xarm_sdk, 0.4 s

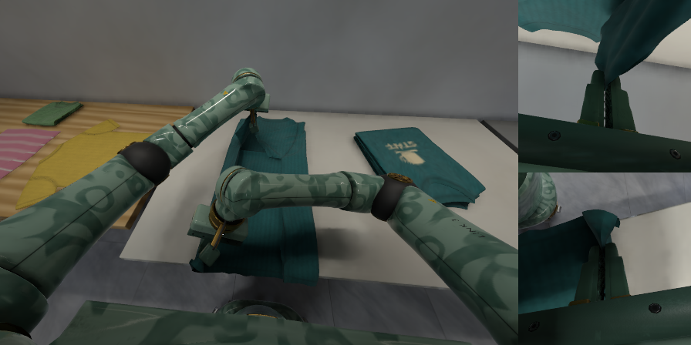R 269 143 56, -26 45 -85, 0 88 47, 4. L 737 75 136, 71 3 -70, 2 100 6, 4. Base. Camera 165 6 488, 62 5 -78, 8 -100 0
right.set_servo_cartesian([269.0, 143.2, 56.3, 150.9, -13.4, -172.4])
right.set_gripper_position(29)
left.set_servo_cartesian([737.3, 75.1, 135.6, 175.3, 45.5, 175.8])
left.set_gripper_position(31)
base.move(0.0, 0.0, 0.0)

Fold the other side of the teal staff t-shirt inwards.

right.set_servo_cartesian([269.0, 123.1, 53.4, 148.0, -13.2, -171.8])
right.set_gripper_position(49)
left.set_servo_cartesian([736.0, 37.4, 113.7, 173.5, 45.6, 172.7])
left.set_gripper_position(48)
base.move(0.0, -0.1, 0.0)
